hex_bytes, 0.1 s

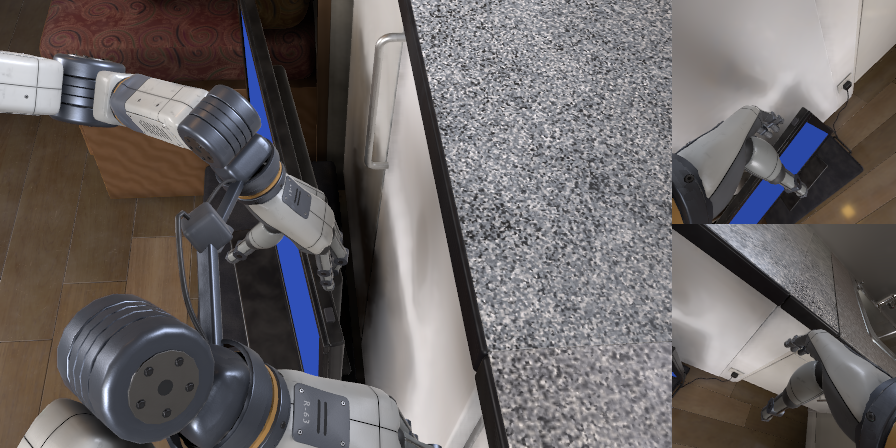R 16 507 152, 0 100 0, 100 0 -1, 96, tips 15 -12 123, 21 106 124, 4 106 125, -13 107 122, -28 104 102. L -41 681 427, -23 97 4, -97 -23 11, 96, tips 15 12 123, 22 -105 125, 4 -96 127, -13 -92 124, -25 -75 110. Camera 1471, 2 81 58, 100 -3 0

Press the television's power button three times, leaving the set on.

8008008008008008000008008008008008008008008008008008008008008008007968497418008008000008008008008008008008008008008017EA8018067E97F5
